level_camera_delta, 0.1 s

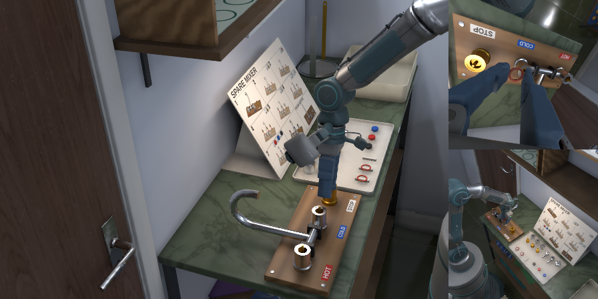R 186 807 1015, -9 97 -23, -39 -25 -88, 26. Base. Camera 924, -4 55 84, 100 8 0

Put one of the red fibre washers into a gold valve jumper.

R466497450499500501474 B500500500
